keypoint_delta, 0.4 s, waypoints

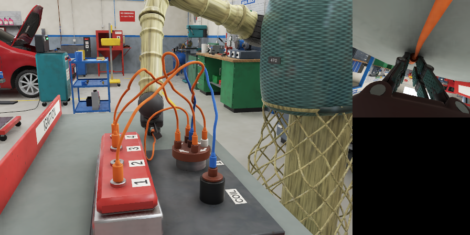R -91 354 1179, -4 58 81, -100 0 -5, 17. Base. Camera 384, 0 25 97, 100 0 0

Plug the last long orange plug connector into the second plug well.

R491341459472529474506529473 B500500500
